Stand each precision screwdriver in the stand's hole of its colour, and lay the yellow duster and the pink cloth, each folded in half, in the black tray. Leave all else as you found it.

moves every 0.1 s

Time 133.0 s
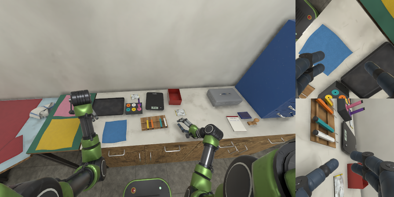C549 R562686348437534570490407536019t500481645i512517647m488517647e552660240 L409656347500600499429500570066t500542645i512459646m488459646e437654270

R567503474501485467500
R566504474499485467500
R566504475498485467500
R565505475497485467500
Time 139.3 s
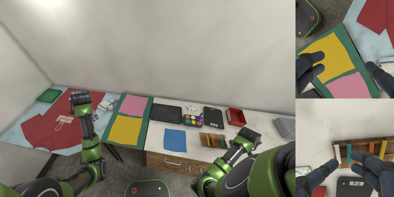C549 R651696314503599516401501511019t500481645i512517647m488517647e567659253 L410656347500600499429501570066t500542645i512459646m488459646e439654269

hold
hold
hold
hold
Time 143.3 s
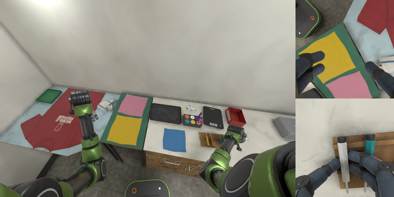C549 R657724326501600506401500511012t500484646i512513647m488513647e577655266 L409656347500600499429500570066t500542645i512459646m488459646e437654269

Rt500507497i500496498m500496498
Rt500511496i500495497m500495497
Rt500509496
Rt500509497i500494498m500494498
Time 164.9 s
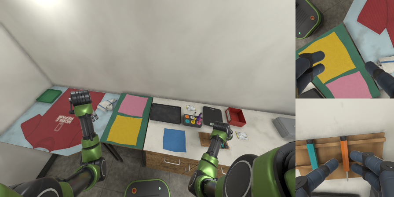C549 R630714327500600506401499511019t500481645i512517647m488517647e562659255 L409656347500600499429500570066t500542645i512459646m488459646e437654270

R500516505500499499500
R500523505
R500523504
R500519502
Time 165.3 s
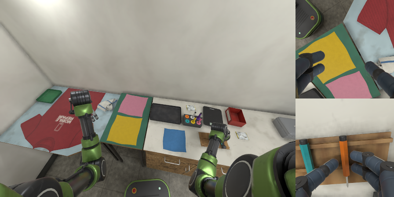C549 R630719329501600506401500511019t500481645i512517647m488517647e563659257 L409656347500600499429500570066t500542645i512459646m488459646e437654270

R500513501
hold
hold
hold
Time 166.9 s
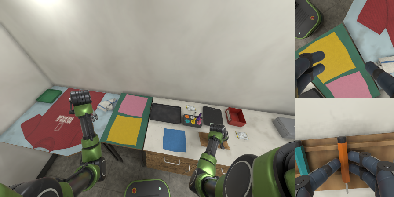C549 R630724329501600506401500510010t500485645i512513647m488513647e563659257 L409656347500600499429500570066t500542645i512459646m488459646e437654270

R499481500497497497500
R498471501494493493500
R496466502492489489500
R492461504489484486500
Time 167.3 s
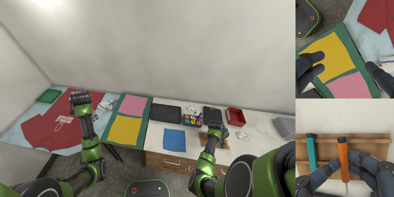C549 R629716330507600501400507503010t500485645i512513647m488512646e562659257 L409656347500600499429500570066t500542645i512459646m488459646e437654270

R488458507487481483500
R482455512484479481500
R475455517483477479500
R468459523482476478500
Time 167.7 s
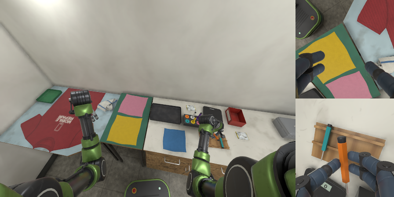C549 R624700334533593487408529473010t500485645i512513647m488512646e559659256 L409656347500600499429500570066t500542645i512459646m488459646e437654270

R462466526482475477500
R457475529483476478500
R455483530483476478500
R456491530484477480500
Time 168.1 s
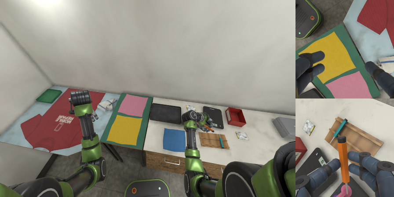C549 R612692343558580483427541446010t500485645i512513647m488512646e556659257 L409656347500600499429500570066t500542645i512459646m488459646e437654269

R458496528484478481500
R461499527485480482500
R461501526486480482500
R460501527486480482500
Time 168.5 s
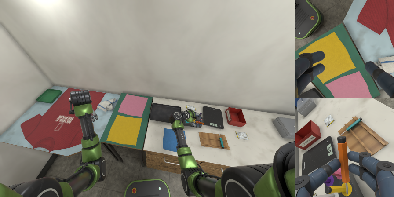C549 R599690352578561486453542423010t500485645i512513647m488512646e554658260 L409656347500600499429500570066t500542645i512459646m488459646e437654269

R459502528485478481500
R457502530484477480500
R457503533483476479500
R462505537483475478500
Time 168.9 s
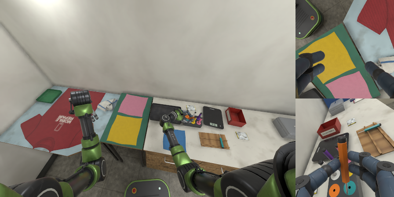C549 R583691365593536501489532406010t500485645i512513647m488512646e550658264 L409656347500600499429500570066t500542645i512459646m488459646e437654269

R472508541483476478500
R490511539484477480500
R509513534485479482500
R523513526487481484500
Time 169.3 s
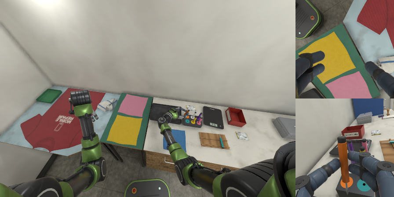C549 R580694378596515521520512403010t500485645i512513647m488512646e549656270 L409656347500600499429500570066t500542645i512459646m488459646e437654269

R528512518488484486500
R526509510491488490500
R519507505494492494500
R511503502
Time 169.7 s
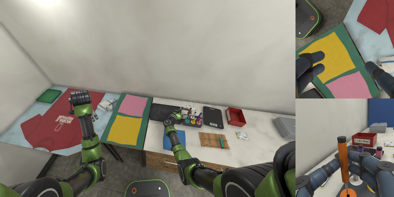C549 R587697383594507533533500406010t500485645i512513647m488512646e551656270 L409656347500600499429500570066t500542645i512459646m488459646e437654269

R505501501
hold
hold
hold
R501502498501500500500
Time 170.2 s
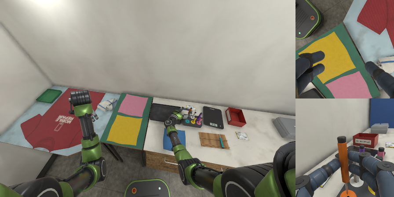C549 R588697383594507534534499406010t500485645i512513647m488512646e552656270 L409656347500600499429500570066t500542645i512459646m488459646e437654269

R501505498501500499500
R501507499
R500509499
R500511499
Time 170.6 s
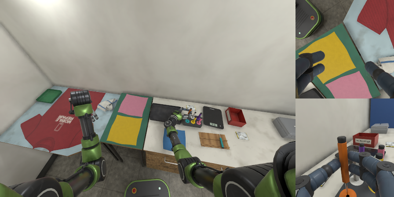C549 R588699383594506534534499406010t500485645i512513647m488512646e551656271 L409656347500600499429500570066t500542645i512459646m488459646e437654269

R500514498
R500518499
R500520499
R500519499
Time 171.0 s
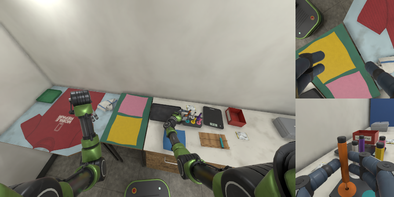C549 R588705383594505534534499406010t500485645i512513647m488512646e551655276 L409656347500600499429500570066t500542645i512459646m488459646e437654269

R500516499
R501509499
R501504499
hold
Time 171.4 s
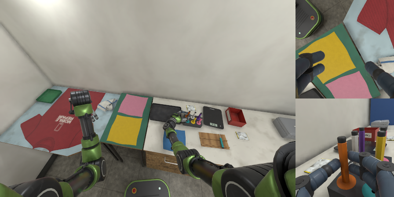C549 R588709383594505534534499406010t500485645i512513647m488512646e550653279 L409656347500600499429500570066t500542645i512459646m488459646e437654269

hold
hold
Rt500504499i500496499m500497499
Rt500499500i500499500m500499500
Rt500499500i500502500m500501500
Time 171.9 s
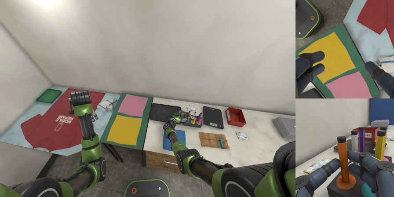C549 R588710383594506534534499406012t500484645i512513647m488513647e550653280 L409656347500600499429500570066t500542645i512459646m488459646e437654269

Rt500498500i500503500m500503500
Rt500498500
hold
Rt500499500i500502500m500502500
Rm500502500
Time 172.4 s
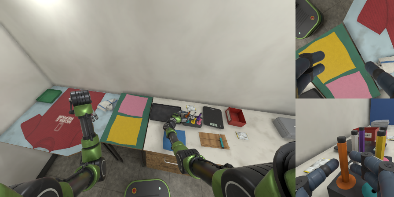C549 R588710383594506534534499406018t500482645i512516647m488516647e550653280 L409656347500600499429500570066t500542645i512459646m488459646e437654269

hold
hold
R494498497
R484494493501501501500
R474488490503504503500
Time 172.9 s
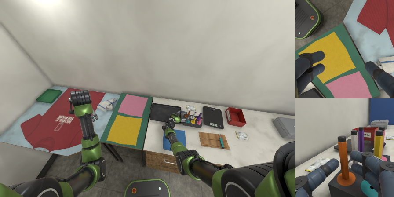C549 R585709382594506533533500406019t500482645i512517647m488517647e550653278 L409656347500600499429500570066t500542645i512459646m488459646e437654269

R470479489507509508500
R469471488511514512500
R469464485513517516500
R482464478515520518500
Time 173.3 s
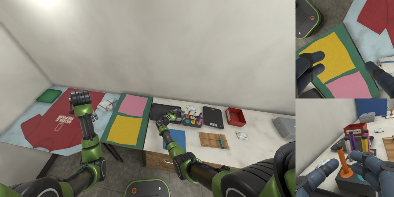C549 R575699377597517520517516403019t500482645i512517647m488517647e547654275 L409656347500600499429500570066t500542645i512459646m488459646e437654269

R504467468517523520500
R528476462518525522500
R545485460518526522500
R553492462518525522500
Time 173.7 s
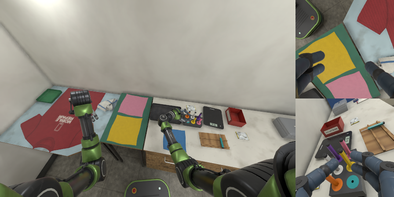C549 R584692365592539498483535408019t500482645i512517647m488517647e549657268 L409656347500600499429500570066t500542645i512459646m488459646e437654269

R555495464518525521500
R556496465518525521500
R557497465518525521500
R558497464519525521500
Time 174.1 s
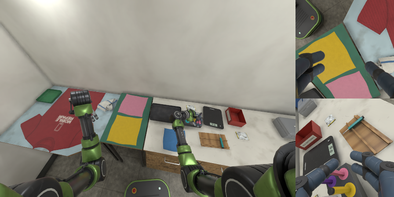C549 R603692353576563485448544427019t500482645i512517647m488517647e554658263 L409656347500600499429500570066t500542645i512459646m488459646e437654269

R559498463519526522500
R560498462519526522500
R561499462519526522500
R560502461519526522500
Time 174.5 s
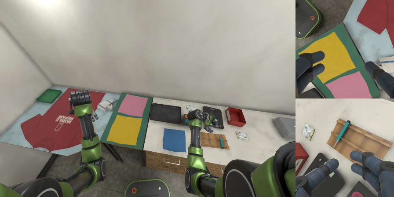C549 R620692342554582481422541453019t500482645i512517647m488517647e558659260 L409656347500600499429500570066t500542645i512459646m488459646e437654269

R560507462519526523500
R557516463519526522500
R553527466520526522500
R544536471519524521500
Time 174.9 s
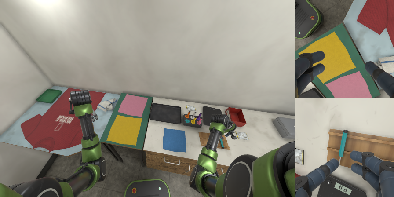C549 R641699329521597492402520492019t500482645i512517647m488517647e564658260 L409656347500600499429500570066t500542645i512459646m488459646e437654269

R532542479517522519500
R519539486513518516500
R509531492510513511500
R503519496506508507500
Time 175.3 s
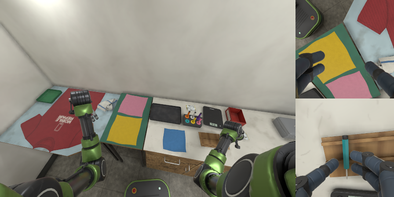C549 R647712325503600505401502513019t500482645i512517647m488517647e569657261 L409656347500600499429500570066t500542645i512459646m488459646e436654270

R501509498
R500503499501502501500
hold
hold
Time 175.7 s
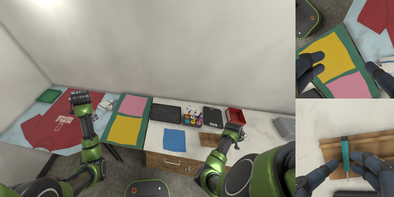C549 R647714325501600506401500516019t500482645i512517647m488517647e570657262 L409656347500600499429500570066t500542645i512459646m488459646e437654270

hold
R499499499
hold
R498499499
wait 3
